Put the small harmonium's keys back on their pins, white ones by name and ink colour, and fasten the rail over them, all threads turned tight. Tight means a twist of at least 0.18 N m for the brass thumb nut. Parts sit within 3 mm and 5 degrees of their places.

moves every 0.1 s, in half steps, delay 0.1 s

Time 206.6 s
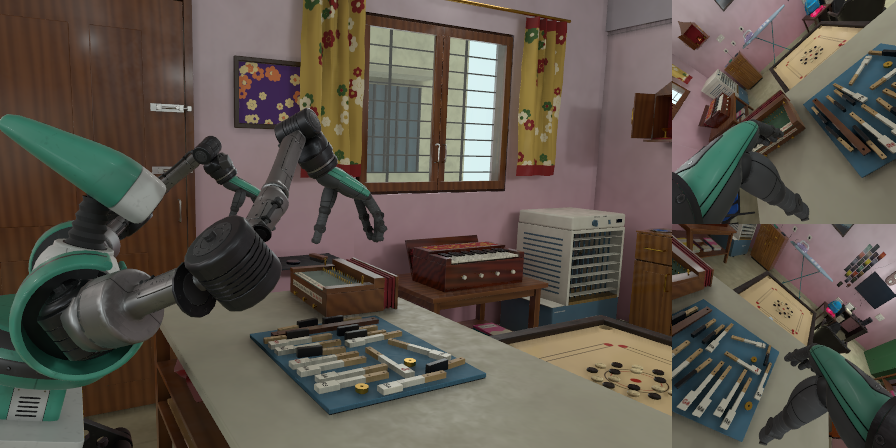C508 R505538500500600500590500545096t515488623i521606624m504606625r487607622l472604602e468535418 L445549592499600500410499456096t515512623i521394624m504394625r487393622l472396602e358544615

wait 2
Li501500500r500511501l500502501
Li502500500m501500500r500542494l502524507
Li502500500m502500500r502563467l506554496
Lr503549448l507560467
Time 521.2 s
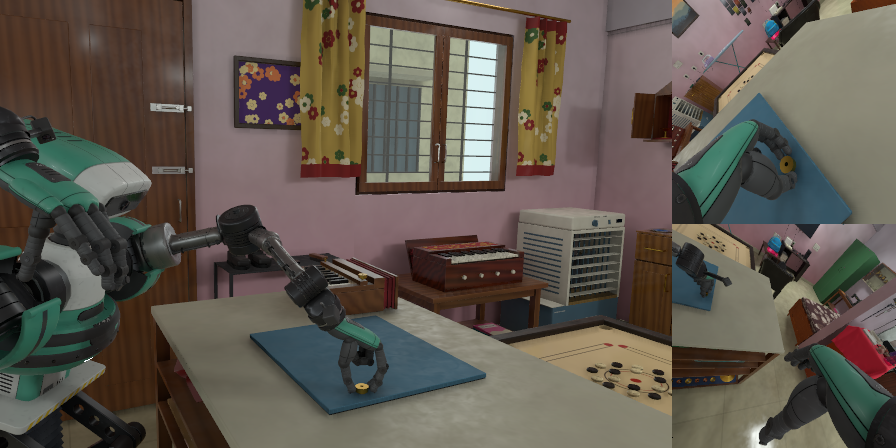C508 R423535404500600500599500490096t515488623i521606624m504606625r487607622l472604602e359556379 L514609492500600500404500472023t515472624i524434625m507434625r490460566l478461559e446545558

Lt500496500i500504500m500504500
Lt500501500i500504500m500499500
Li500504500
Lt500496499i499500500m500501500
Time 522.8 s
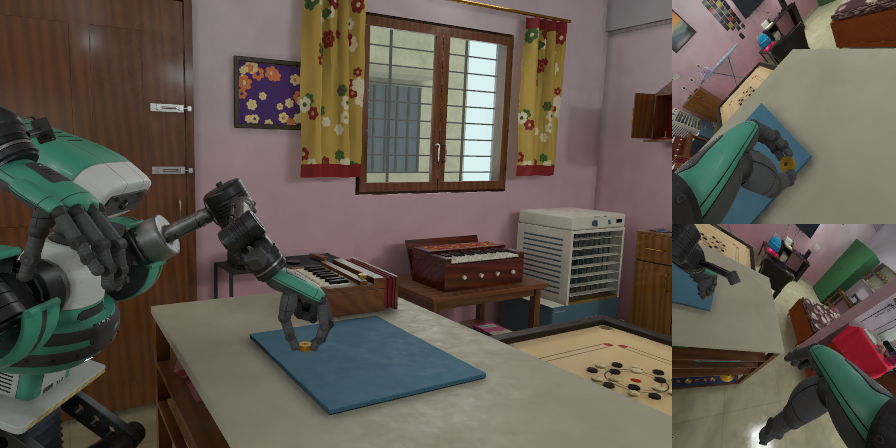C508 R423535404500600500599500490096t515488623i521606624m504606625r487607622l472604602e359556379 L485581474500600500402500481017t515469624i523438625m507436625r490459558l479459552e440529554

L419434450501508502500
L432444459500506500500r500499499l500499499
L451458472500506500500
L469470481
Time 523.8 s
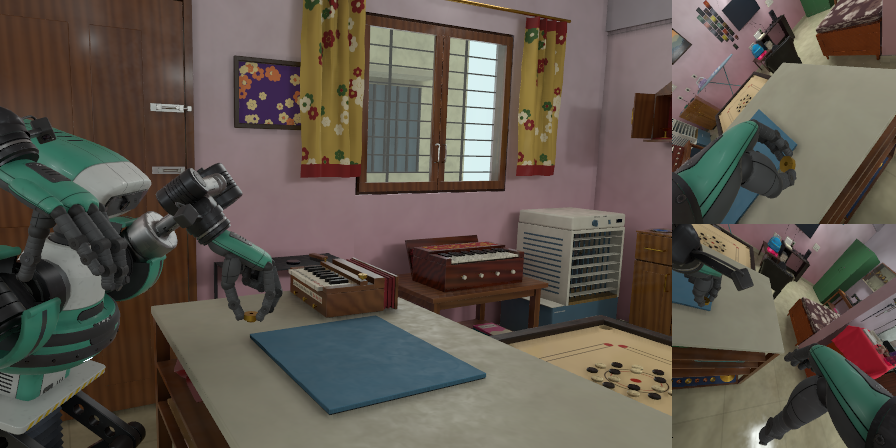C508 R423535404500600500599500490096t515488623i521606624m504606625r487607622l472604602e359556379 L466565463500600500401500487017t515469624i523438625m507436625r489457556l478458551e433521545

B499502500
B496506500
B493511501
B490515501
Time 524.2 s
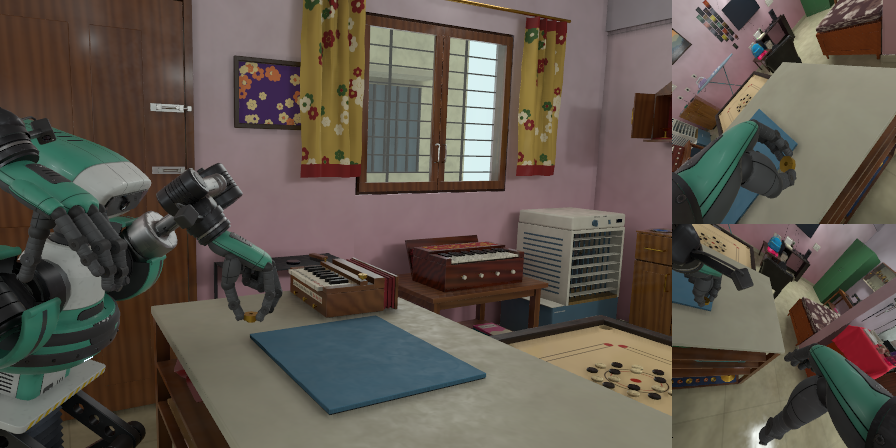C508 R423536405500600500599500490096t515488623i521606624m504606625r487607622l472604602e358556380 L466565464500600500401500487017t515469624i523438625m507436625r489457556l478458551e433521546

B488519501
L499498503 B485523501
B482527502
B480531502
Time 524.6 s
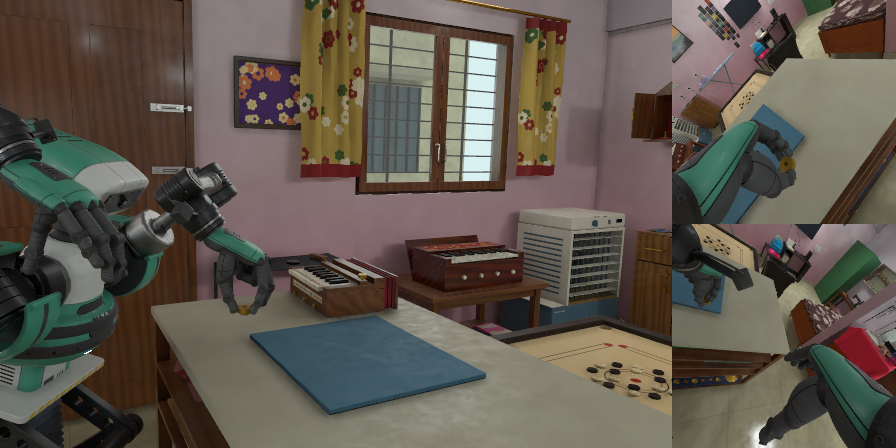C508 R419536415500600500599500490096t515488623i521606624m504606625r487607622l472604602e355556388 L462565474500600500401500487017t515469624i523438625m507436625r489457556l478458551e429521554

B478534502
B476538502
B473541502
B471544502
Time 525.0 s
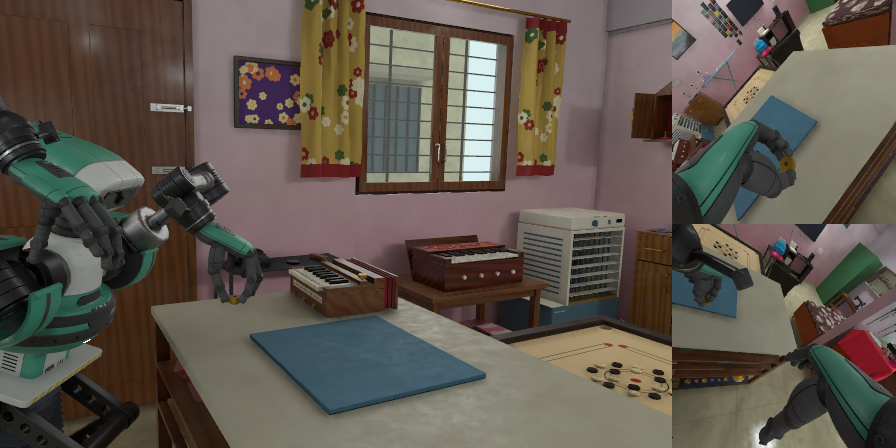C508 R411536431500600500600500491096t515488623i521606624m504606625r487607622l472604602e348556403 L454565490500600500401500486017t515469624i523438625m507436625r489457556l478458551e421521570

B470546503
B468549503
B467551503
B466552503
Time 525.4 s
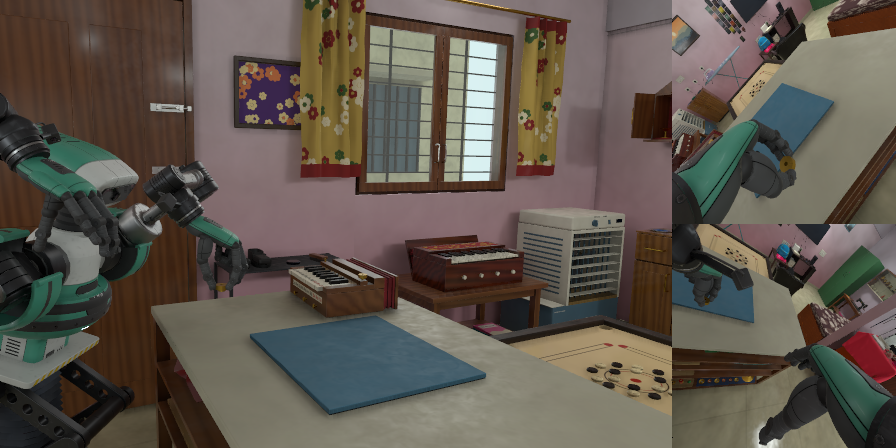C508 R401536453500600500600500491096t515488623i521606624m504606625r487607622l472604602e338556424 L443565512500600500401500485017t515469624i523438625m507436625r489457556l478458551e410521591

Lt499490497 B465553503
B464555503
B464556503
B464556503
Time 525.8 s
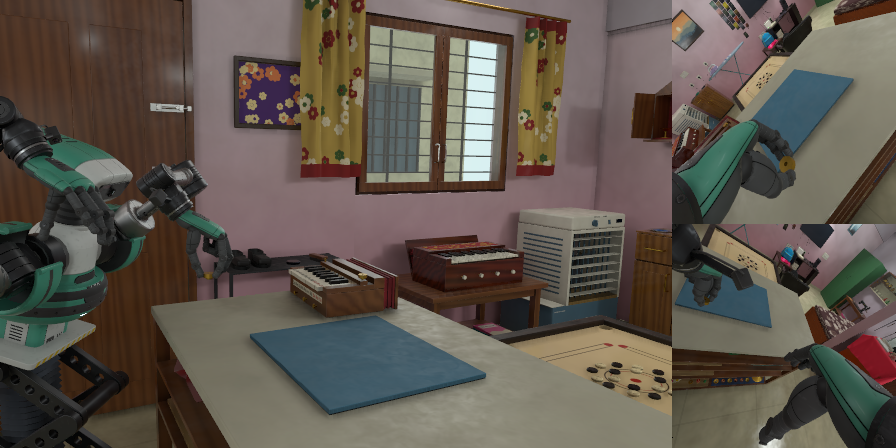C508 R389536478500600500600500492096t515488623i521606624m504606625r487607622l472604602e327556448 L431565537500600500401500485017t514469624i523438625m507435625r489457556l478458551e397521615

B463556503
B464556503
B464555503
B465553503
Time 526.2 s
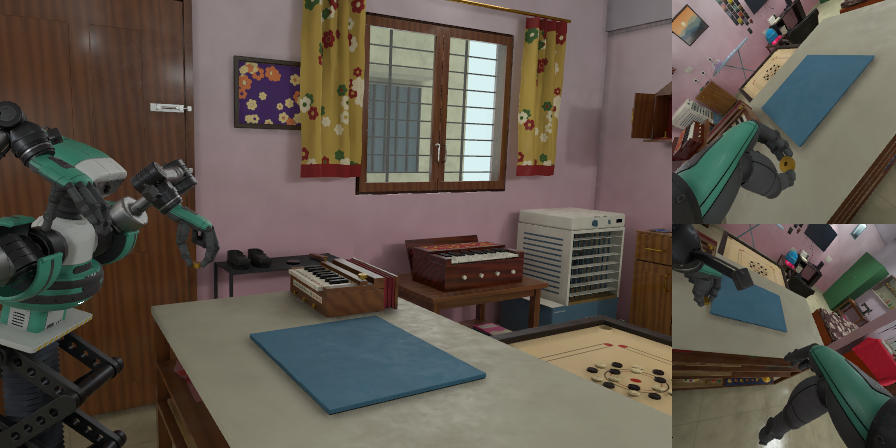C508 R376535504500600500600500493096t515488623i521606624m504606625r487607622l472604602e314556473 L417565564500600500401500484017t514469624i523438625m507435625r489457556l478458551e383521641

Lt501490497m499507497 B466552503
B467551503
B468549503
B470546503
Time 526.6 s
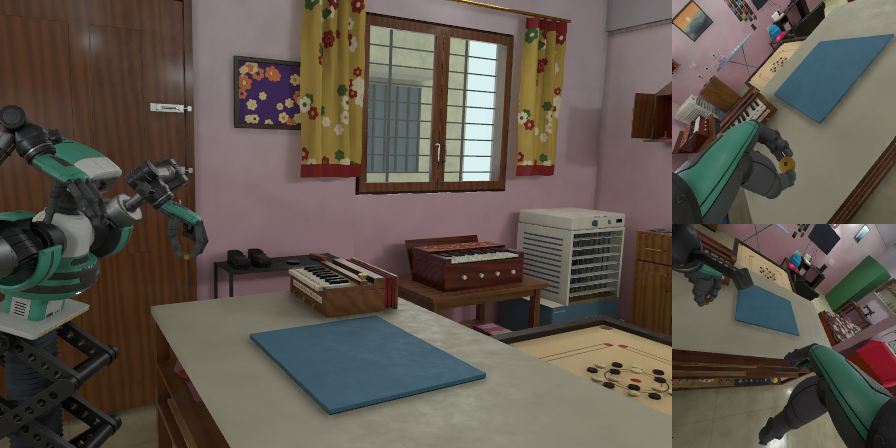C508 R365535527500600500600500494096t515488623i521606624m504606625r487607622l472604602e303556496 L405565587500600500401500483017t514470624i523438625m506436625r489457556l478458551e370521665

B472544502
B473541502
B475537502
B478534502
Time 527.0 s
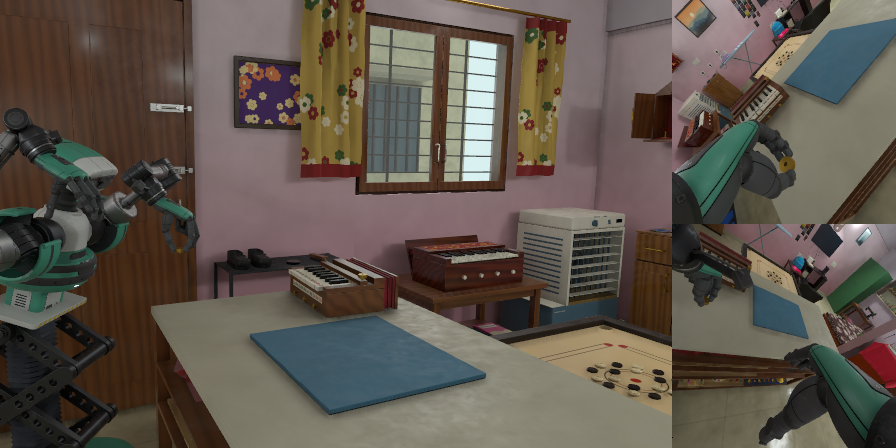C508 R355535547500600500600500495096t515488623i521606624m504606625r487607622l472604602e293556516 L395565607500600500402500482017t515470624i523438625m506436625r489457556l478458551e359521685

B480531502
B482527502
B485523501
B488519501
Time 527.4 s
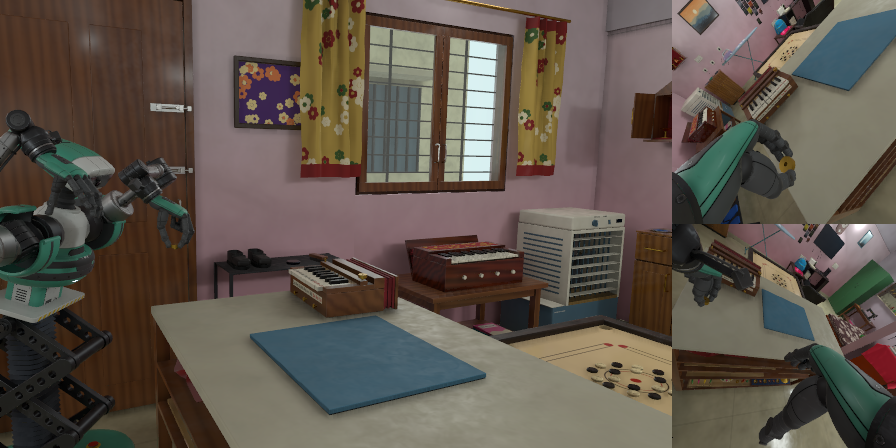C508 R348535560500600500600500495096t515488623i521606624m504606625r487607622l472604602e285556529 L387565621500600500402500482017t515470624i523438625m506436625r489457556l478458551e350521699

B491515501
B493510501
B496506500
B500503500
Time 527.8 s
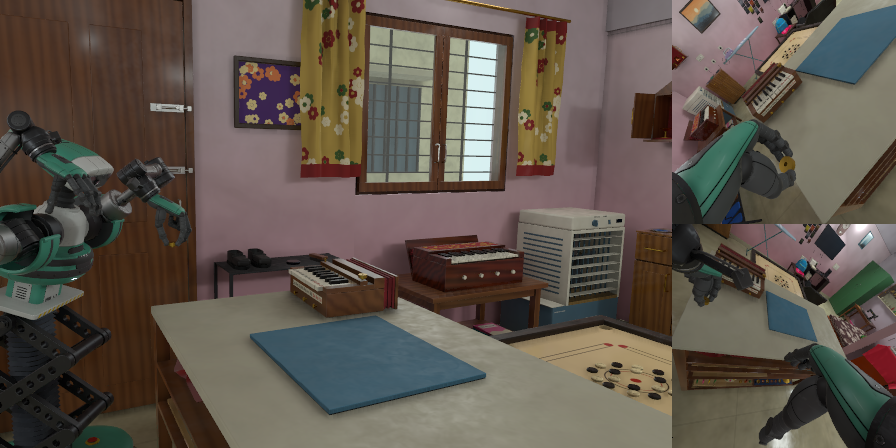C508 R344535567500600500600500495096t515488623i521606624m504606625r487607622l472604602e281556537 L384565627500600500402500481017t515470624i523438625m506436625r489457556l478458551e346521707

B507504500
B515509500
B523515501
B529519501
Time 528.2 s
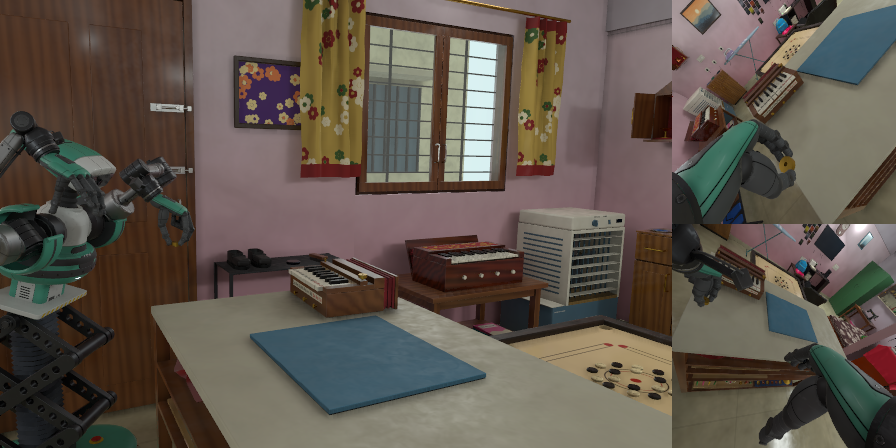C508 R348535568500600500600500495096t515488623i521606624m504606625r487607622l472604602e284556538 L387565629500600501402501481017t515470624i523438625m506436625r489457556l478458551e349521708

B533522502
B536524501
B536524501
B533522501
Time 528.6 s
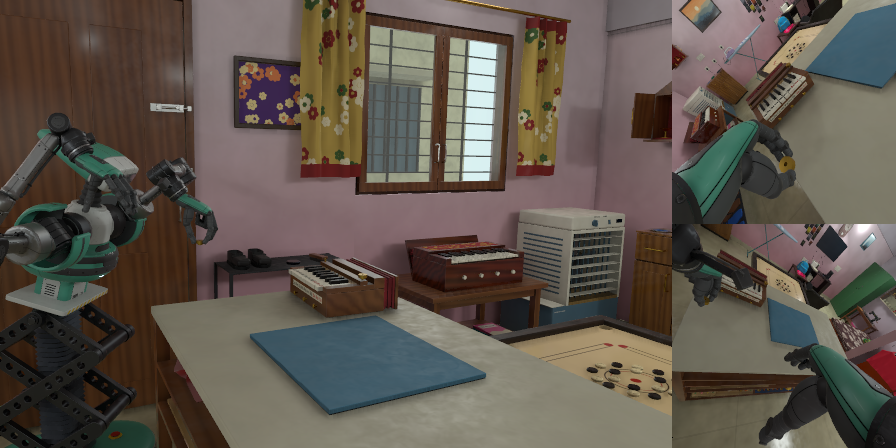C508 R364535578500600500600500496096t515488623i521606624m504606625r487607622l472604602e299556547 L403565639500600500402500481017t515470624i523438625m506436625r489457556l478458551e363521717

B528519502
B522514501
B515509500
hold
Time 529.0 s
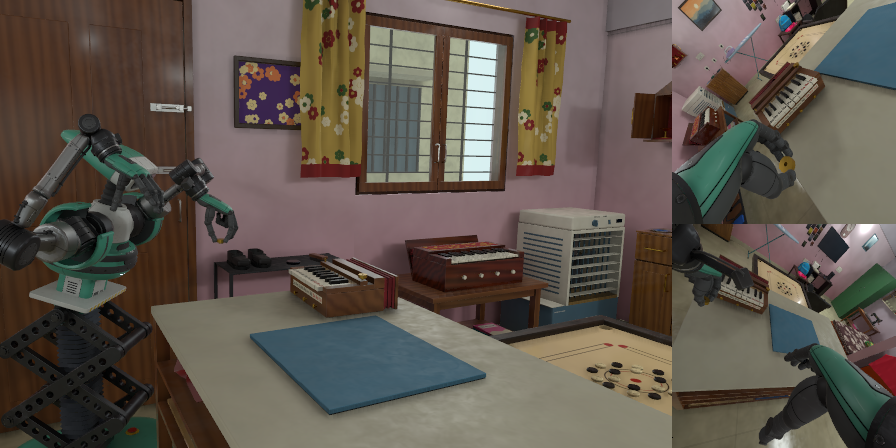C508 R376535585499600500600500496096t515488623i521606624m504606625r487607622l472604602e312556554 L415565646500600500402500481017t515470624i523438625m506436625r489457556l478458551e375521725

B501501500
B500501500
B502502500
B503502500
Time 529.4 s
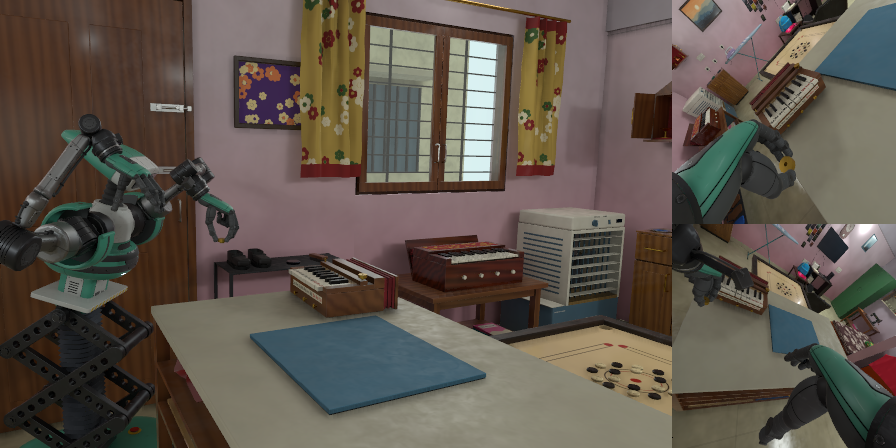C508 R376535585500600500600500496096t515488623i521606624m504606625r487607622l472604602e314556555 L415565646500600500402500481017t515470624i523438625m506436625r489457556l478458551e377521726

B504502501
B505503501
Lt501490498i499505498 B505503500
B505504500
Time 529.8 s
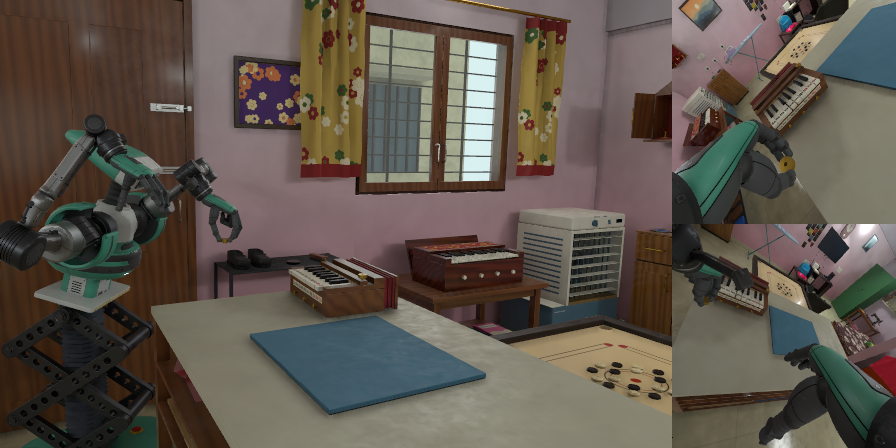C508 R378535586500600500600500496096t515488623i521606624m504606625r487607622l472604602e315556556 L418565648500600500402500481017t515470624i523438625m506436625r489457556l478458551e379521727

B506504500
B507505500
B508505500
B508505501
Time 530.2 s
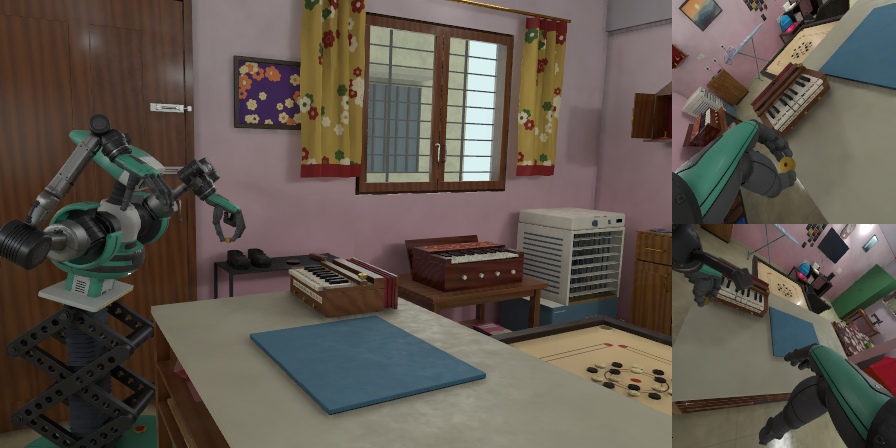C508 R381535588500600500600500496096t515488623i521606624m504606625r487607622l472604602e318556558 L420565649500600500402500481017t515470624i523439625m506436624r489457556l478458551e381521729

B508505501
B508505500
B509506500
B509506500
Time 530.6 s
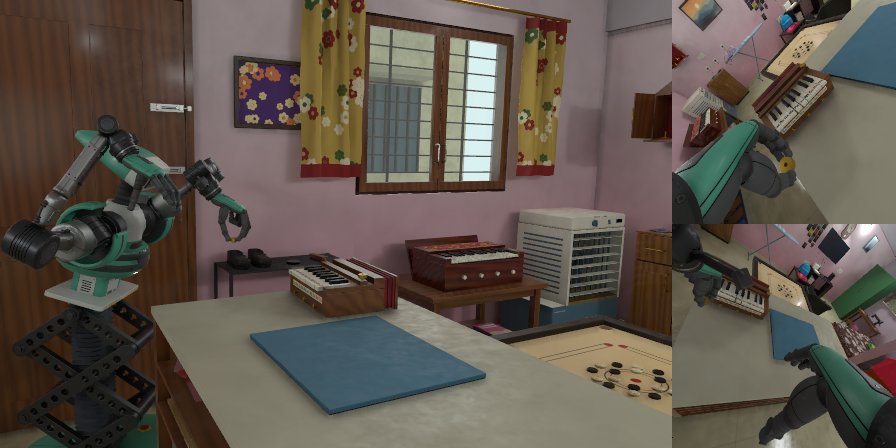C508 R385535590500600500600500496096t515488623i521606624m504606625r487607622l472604602e322556560 L424565651500600500402500480017t515470624i523439625m506436624r489457556l478458551e385521731

B510506500
B510506500
B509506501
B509506501
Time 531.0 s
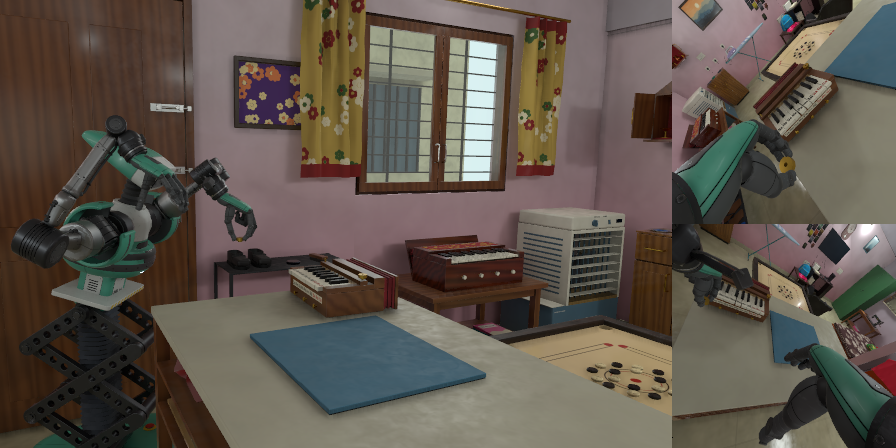C508 R389535593500600500600500497096t515488623i521606624m504606625r487607622l472604602e326556562 L428565654500600500402500480017t515470624i523439625m506436624r489457556l478458551e389521733

B509506500
B509506500
B508506500
B508505501
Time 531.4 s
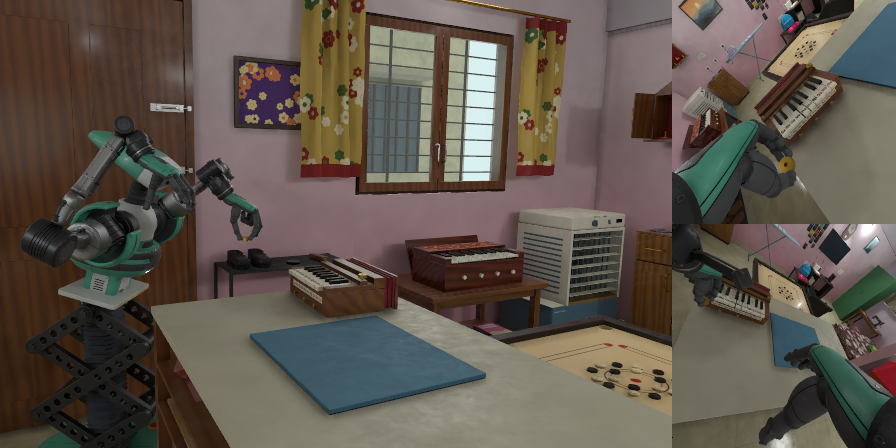C508 R393535596500600500600500497096t515488623i521606624m504606625r487607622l472604602e331556565 L432565657500600500402500480017t515470624i523439625m506436624r489457556l478458551e393521736

B508505500
B508505500
B507505500
Lt500489497m500505498 B506504501
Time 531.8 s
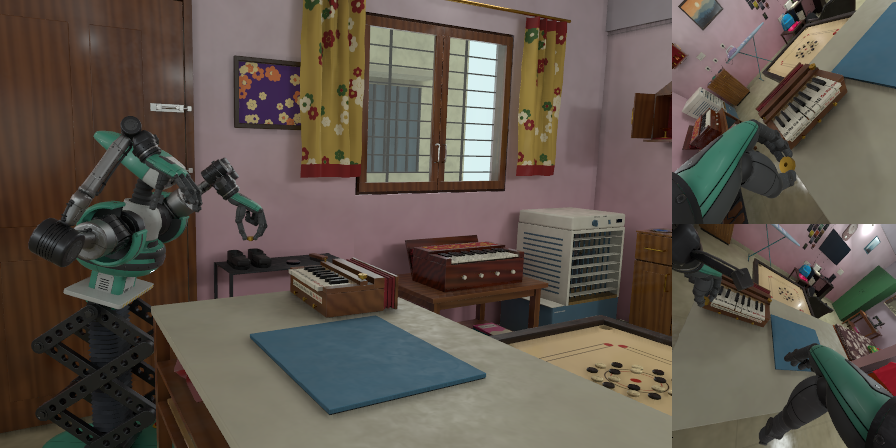C508 R396535597500600500600500497096t515488623i521606624m504606625r487607622l472604602e333556567 L435565659500600500402500480017t515470624i523439625m506436624r489457556l478458551e396521738

B505503501
B505503500
B504503500
B503502500
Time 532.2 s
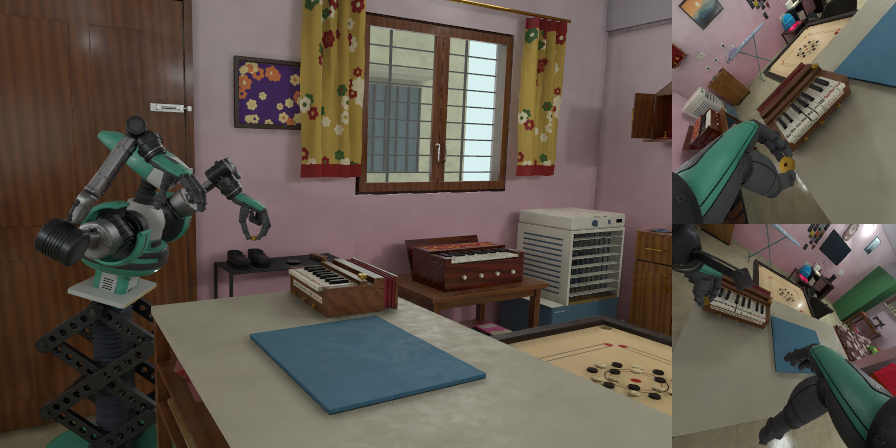C508 R399535599500600500600500497096t515488623i521606624m504606625r487607622l472604602e336556568 L438565660500600500402500480017t514470624i523439625m506436625r489457556l478458551e398521739

B503502500
hold
hold
hold
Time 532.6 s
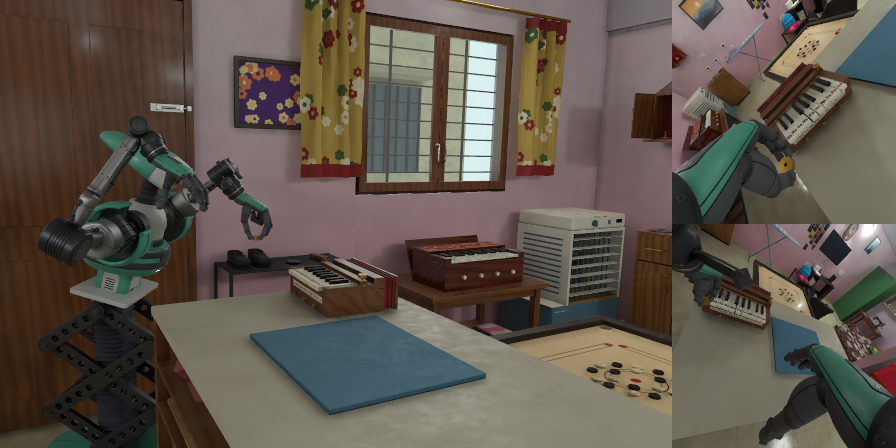C508 R400535600500600500600500497096t515488623i521606624m504606625r487607622l472604602e337556569 L439565661500600500402500480017t514470624i523439625m506436625r489457556l478458551e400521740

hold
hold
hold
hold
hold
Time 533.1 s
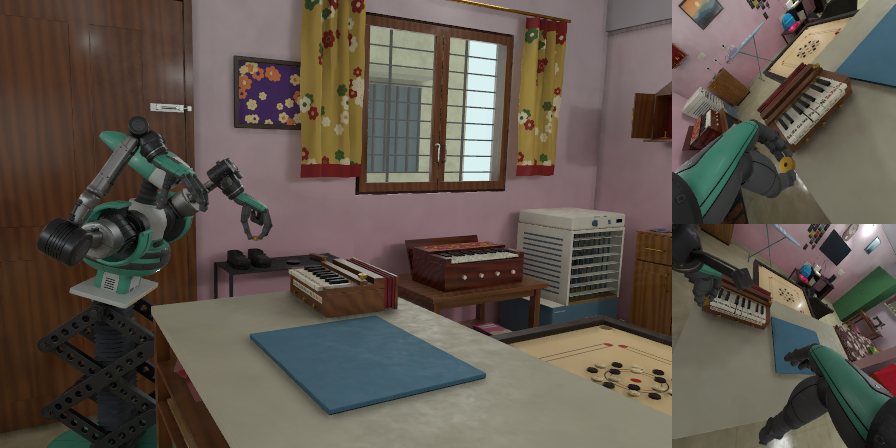C508 R400535599500600500600500497096t515488623i521606624m504606625r487607622l472604602e337556569 L439565661500600500402500480017t514470624i523439625m506436625r489457556l478458551e399521740

hold
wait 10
B499503500
B498513498
B496525497
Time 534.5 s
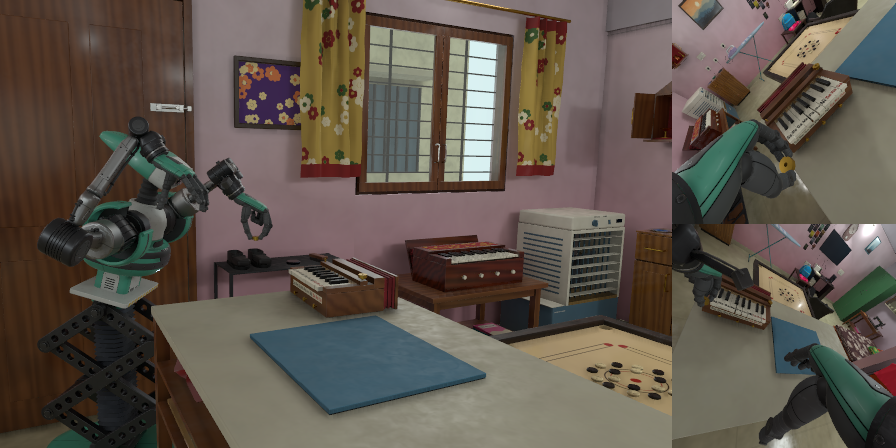C508 R400536600500600500600500497096t515488623i521606624m504606625r487607622l472604602e337556570 L439565661500600500402500480017t514470624i523439625m506436625r489457556l478458551e399521740

B495530496
B496523498
hold
B504503500
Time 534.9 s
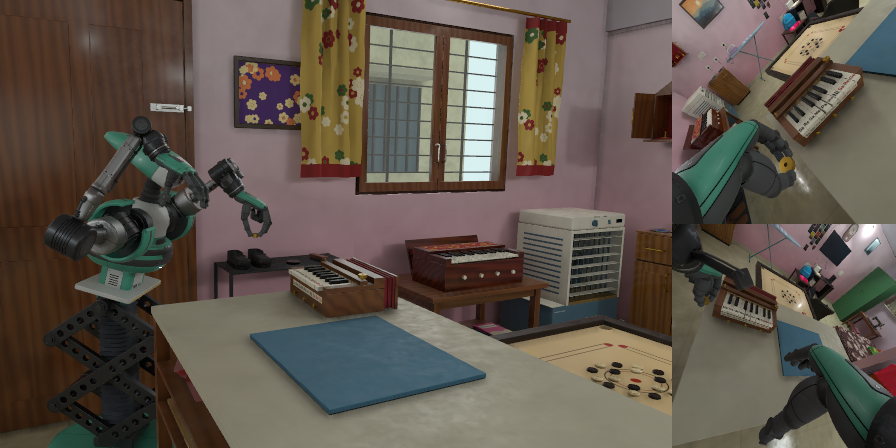C508 R397534613500600499600500496096t515488623i521606624m504606625r487607622l472604602e335556580 L437564673500600499402500481017t514470624i523439625m506436625r489457556l478458551e398521751

B511503499
B517508499
B522513500
B527517500
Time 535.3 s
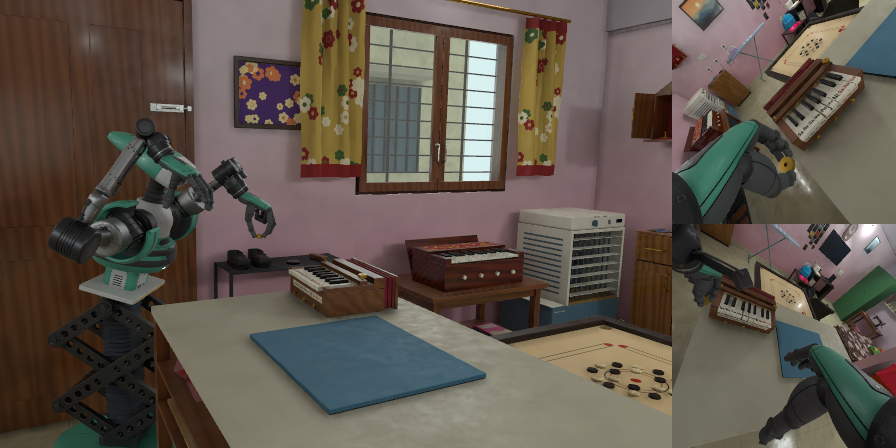C508 R402536611500600501600500496096t515488623i521606624m504606625r487607622l472604602e338556581 L442565672500600501402500481017t514470624i523439625m506436625r489457556l478458551e402521752

B532519499
B536520499
B538521499
B540522499
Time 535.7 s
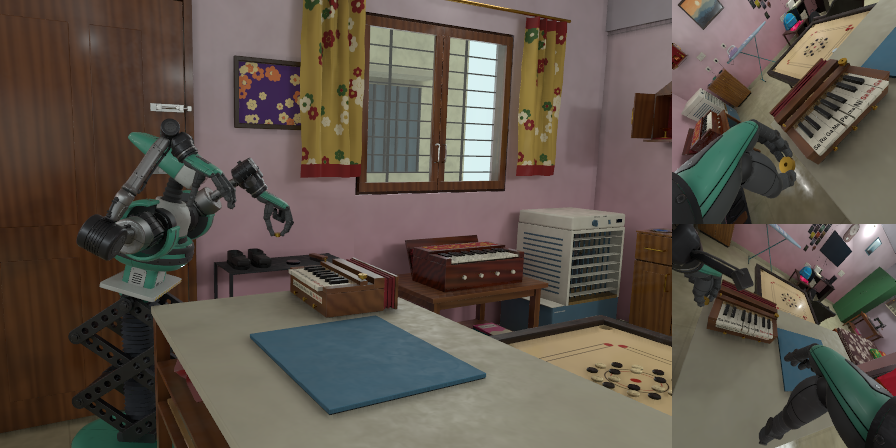C508 R416535619500600500600500496096t515488623i521606624m504606625r487607622l472604602e351556589 L456565680500600500402500481017t514470624i523439625m506436625r489457556l478458551e416521759

B540523499
B540523499
B539522499
B537520499
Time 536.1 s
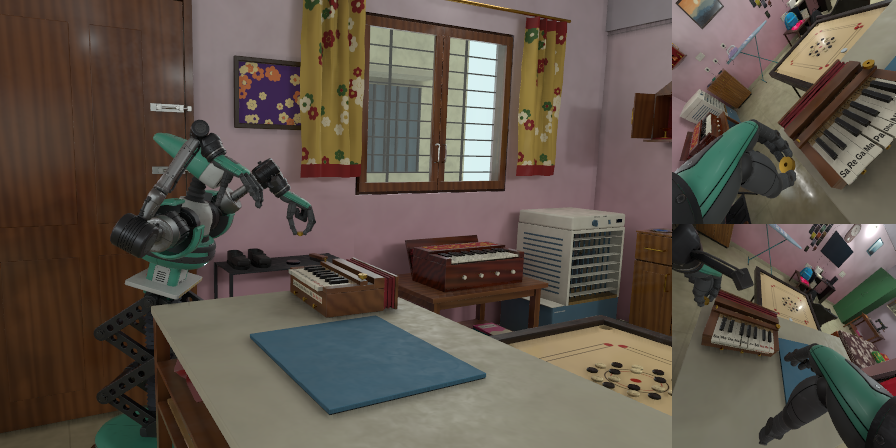C508 R433535628500600500600500495096t515488623i521606624m504606625r487607622l472604602e368556597 L473565689500600500402500482017t514470624i523439625m506436625r489457556l478458551e433521767

B534519499
B529517499
B525514499
B519510500
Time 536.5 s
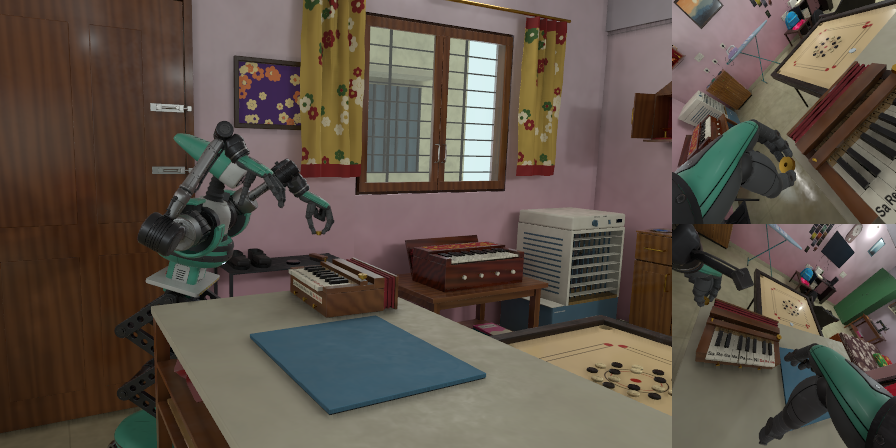C508 R448536634500600500600500495096t515488623i521606624m504606625r487607622l472604602e383556604 L488565695500600500402500482017t514470624i523439625m506436625r489457556l478458551e448521774

B513507500
B507504500
hold
hold
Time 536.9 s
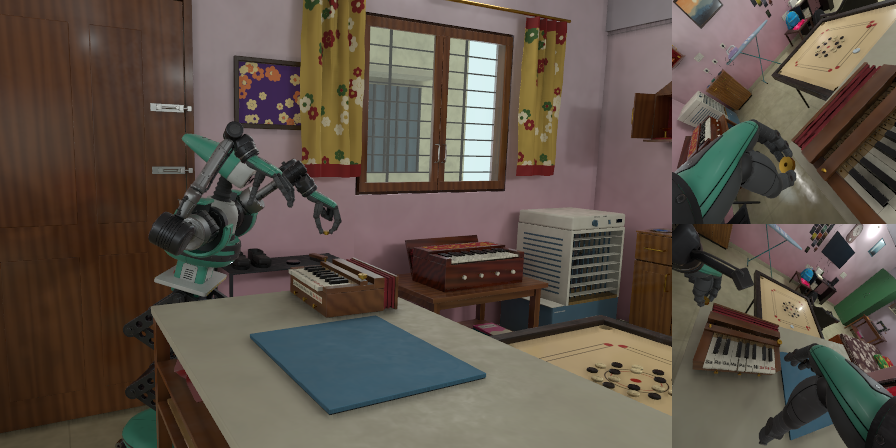C508 R453535637500600500600500495096t515488623i521606624m504606625r487607622l472604602e389556607 L493565697500600500402500482017t514470624i523439625m506436625r489457556l478458551e455521777

hold
hold
hold
L498516496
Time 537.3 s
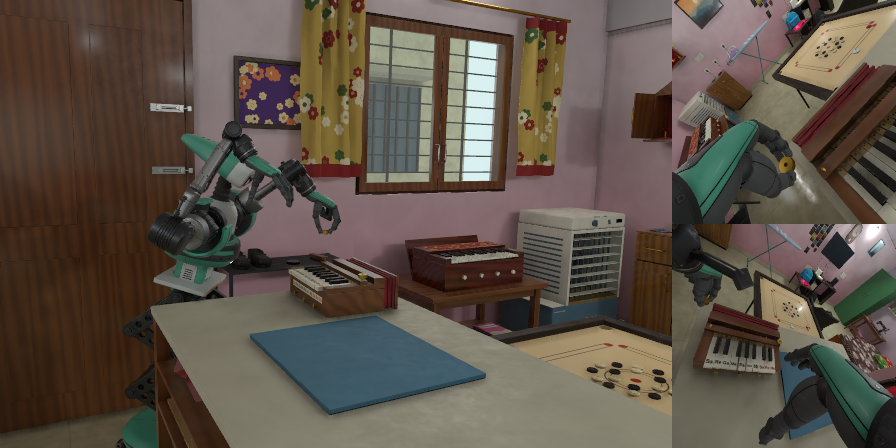C508 R452535637500600500600500495096t515488623i521606624m504606625r487607622l472604602e389556607 L492565697500600500402500482017t514470624i523439625m506436625r489457556l478458551e455521777

L495534489500502500500
L495554485500504500500
L496562482e522540490
L495556485500502500500e521540492
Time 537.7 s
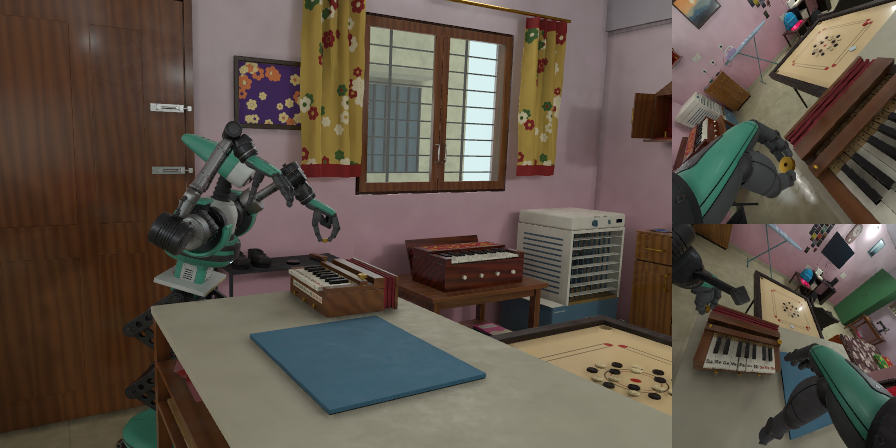C508 R452535637500600500600500495096t515488623i521606624m504606625r487607622l472604602e389556607 L491573695500600500401500484017t514470624i523439625m506436625r489457556l478458551e456523776

L497540488500502500500
L497518495
hold
L498498501
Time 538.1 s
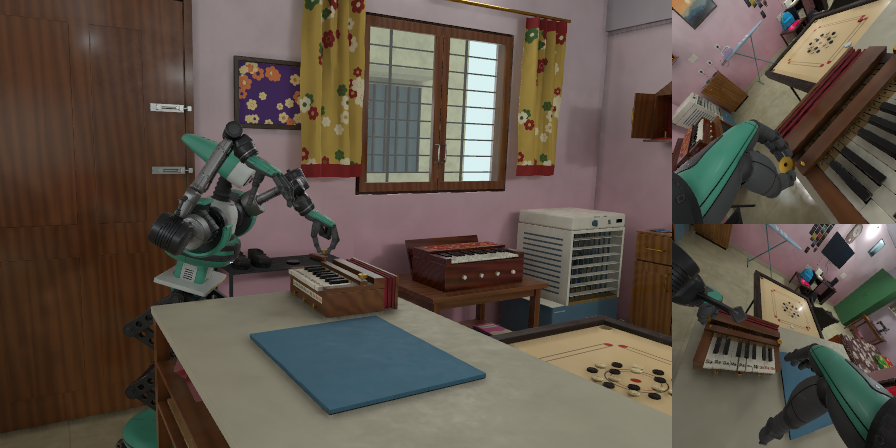C508 R452535637500600500600500495096t515488623i521606624m504606625r487607622l472604602e389556607 L491581693500600500401500485017t514470624i523439625m506436625r489457556l478458551e459529774

hold
L500500500
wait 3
L500500496
L502504490
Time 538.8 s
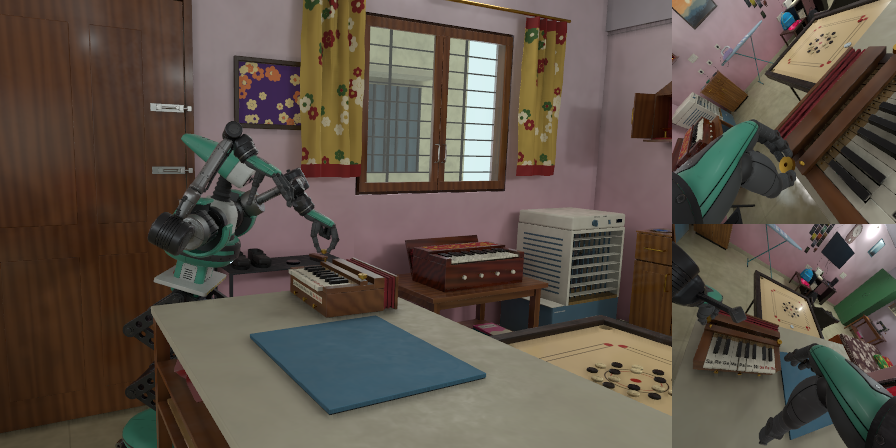C508 R452535637500600500600500495096t515488623i521606624m504606625r487607622l472604602e389556607 L491581693500600500401500484017t514470624i523439625m506436625r489457556l478458551e459529774

L504506485
L503508483e504518485
L502506486e506520489
L502504490e506520490
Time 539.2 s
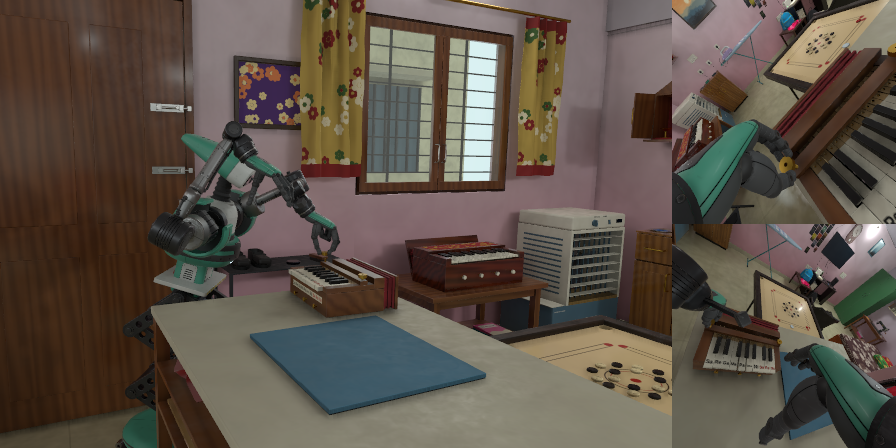C508 R452535637500600500600500495096t515488623i521606624m504606625r487607622l472604602e389556607 L491582690500600500401500485017t514470624i523439625m506436625r489457556l478458551e459531771

L500502496e502508495
L500504500e502504504
L501502502
L501500502
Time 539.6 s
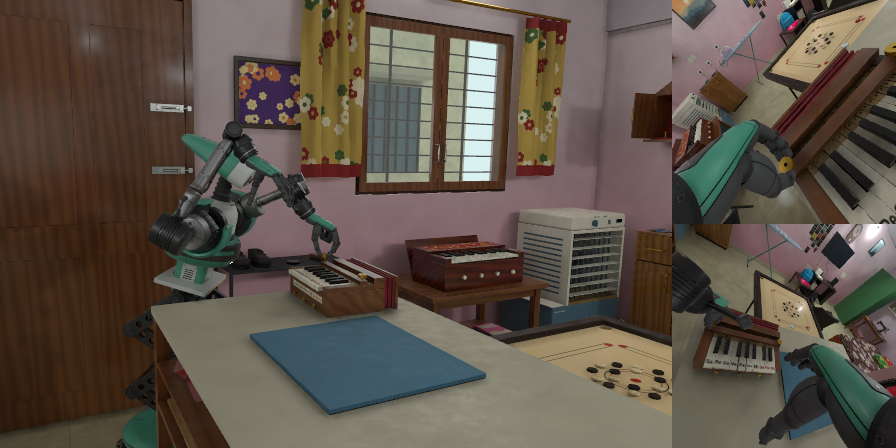C508 R452535637500600500600500495096t515488623i521606624m504606625r487607622l472604602e389556607 L492583689500600500401500485017t514470624i523439625m506436625r489457556l478458551e460534770

L501504502
L502504504
hold
L501502502
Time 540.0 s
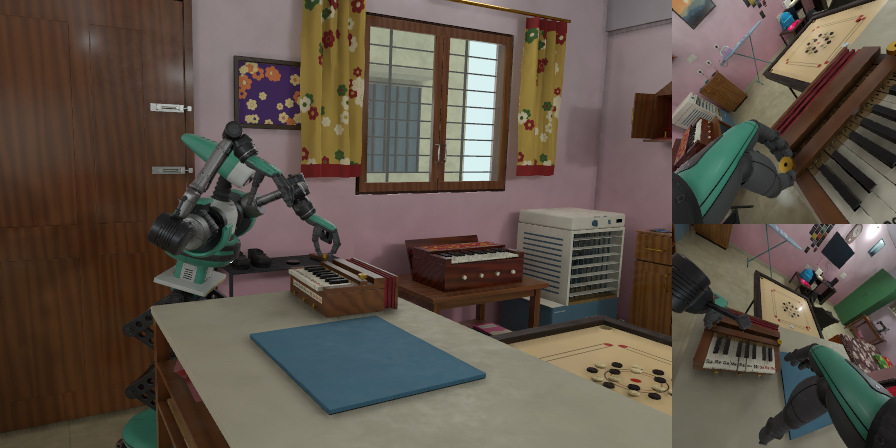C508 R452535637500600500600500495096t515488623i521606624m504606625r487607622l472604602e389556607 L492584689500600500401500484017t514470624i523439625m506436625r489457556l478458551e460534770

L500502500
L497504499
hold
L500504500
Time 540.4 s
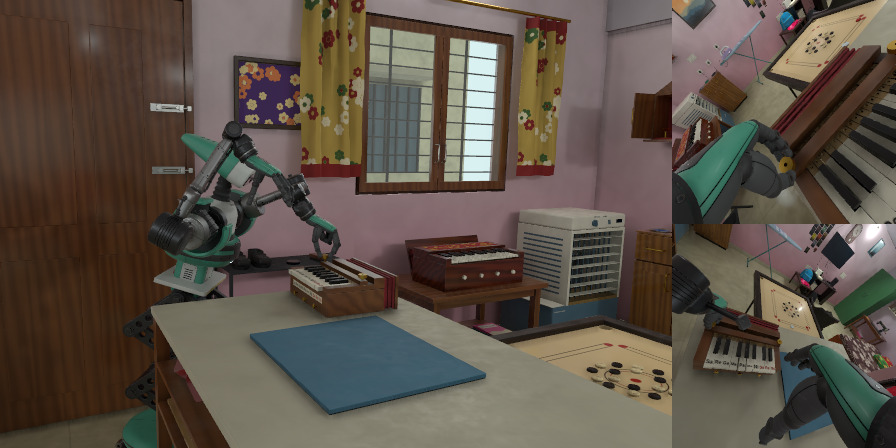C508 R452535637500600500600500495096t515488623i521606624m504606625r487607622l472604602e389556607 L492585689500600500401500485017t514470624i523439625m506436624r489457556l478458551e460534770

hold
hold
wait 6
Ri501500500r500492501l500499501
Ri502500500m501500500r500462496l502480507
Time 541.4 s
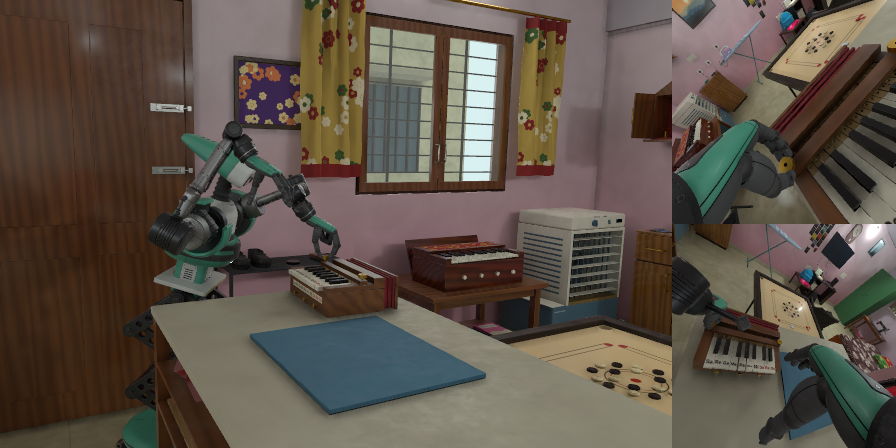C508 R452535637500600500600500495096t515488623i521606624m504606625r487606622l472604602e389556607 L492585689500600500401500485017t514470624i523439625m506436624r489457556l478458551e460535770

Rm502500500r502438471l505448498
Ri502500500m502500500r502449450l507439471
Rr503477453l505462452
Rl502489465
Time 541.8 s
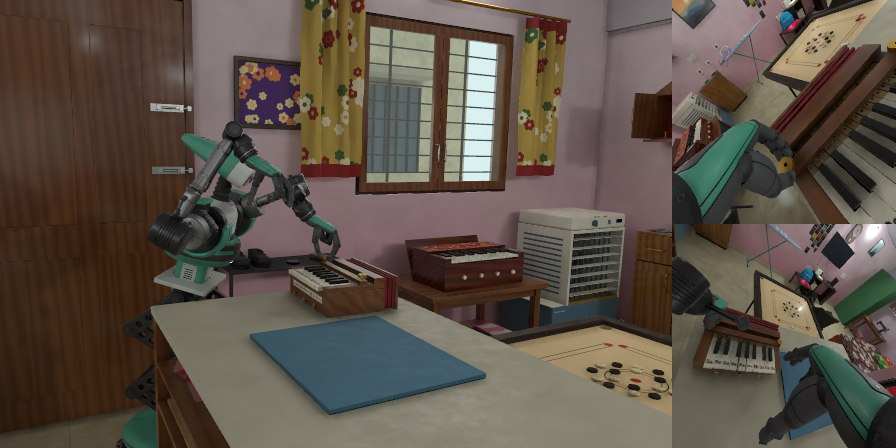C508 R452535637500600500600500495096t515488623i523605624m506606625r489544592l477550598e389556607 L492585689500600500401500485017t514470624i523439625m506436624r489457556l478458551e460535770

Rl500501484
Rr500500498
Rr500500499
R504500503503500501500l500500499
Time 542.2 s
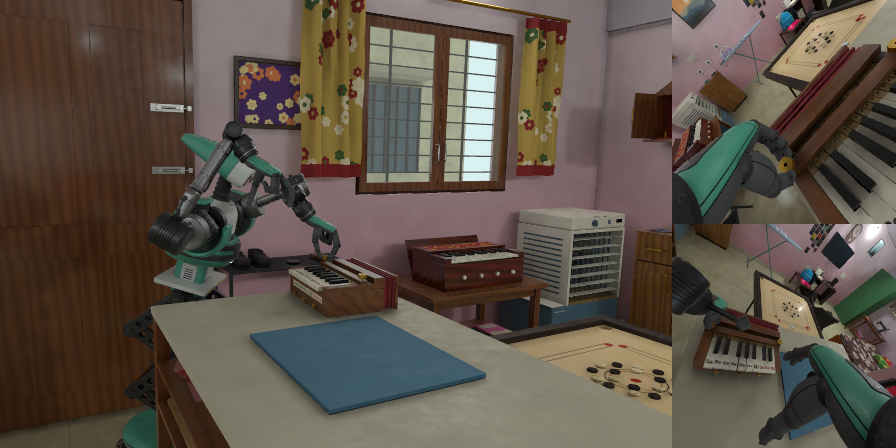C508 R452535637500600500600500495096t515488623i524605624m506606625r490540567l479539561e389556607 L492585689500600500401500485017t514470624i523439625m506436624r489457556l478458551e460535770

R508500507506498499500
R514500511511496499500
R518500516518496500500
R525500519522496501500
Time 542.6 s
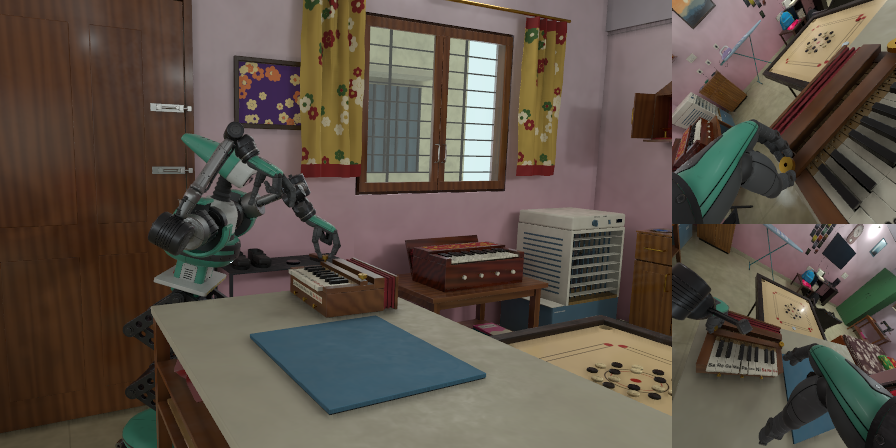C508 R454535638500600504600500496096t515488623i524605624m506606625r490540566l478539560e389556607 L492585689500600500401500485017t514470624i523439625m506436625r489457556l478458551e460535770

R532500525527496501500
R535498528534496502500
R540496532538496502500
R544494532546496503500
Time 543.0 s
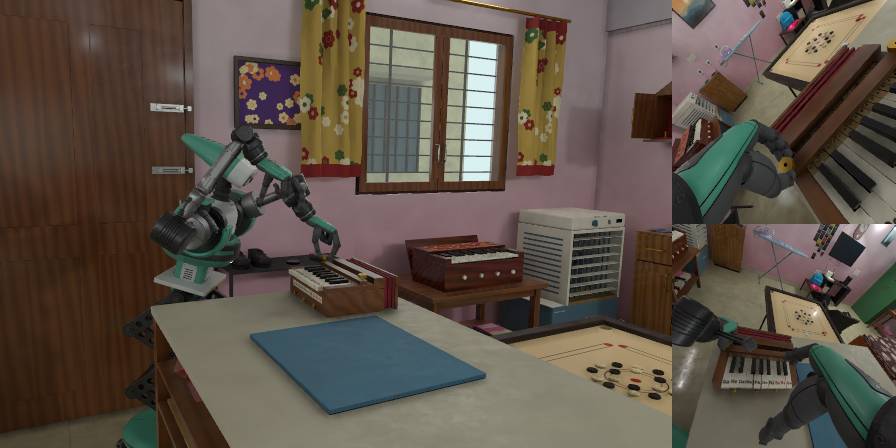C508 R461535645498596527600502500096t515488623i524605624m506606625r490540566l478539560e391555608 L492585689500600500401500485017t514470624i523439625m506436625r489457556l478458551e460535770

R549490534553498504500
R555484532558502506500
R559478527563506508500
R566474518569510510500
